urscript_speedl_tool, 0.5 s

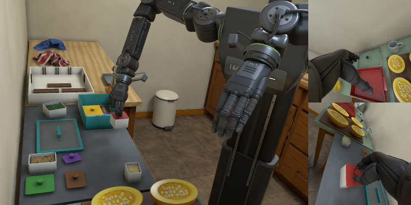R -74 513 1042, -2 100 1, -19 0 -98, 11, tips 13 25 104, 19 49 105, 6 48 105, -9 35 47, -18 35 43. L 171 235 492, 0 100 0, 62 0 79, 81, tips 13 10 103, 18 -89 104, 3 -90 105, -11 -90 102, -24 -88 86. Base. Camera 1511, 5 40 92, 99 -12 0

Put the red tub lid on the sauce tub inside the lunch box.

speedl(in_tool([-0.113, -0.196, 0.005, 0.00, 0.01, 0.09]), a=5) # right
rq_move(255) # right
set_thumb([0.000, 0.000, 0.000]) # right
set_index([0.000, 0.000, 0.000]) # right
set_middle([0.000, 0.000, 0.000]) # right
set_ring([0.000, 0.000, 0.000]) # right
set_little([0.000, 0.000, 0.000]) # right
speedl(in_tool([0.000, 0.000, 0.000, 0.00, 0.00, 0.00]), a=5) # left
rq_move(0) # left
set_thumb([0.000, 0.000, 0.000]) # left
set_index([0.000, 0.000, 0.000]) # left
set_middle([0.000, 0.000, 0.000]) # left
set_ring([0.000, 0.000, 0.000]) # left
set_little([0.000, 0.000, 0.000]) # left
set_base([0.000, 0.000, 0.000])
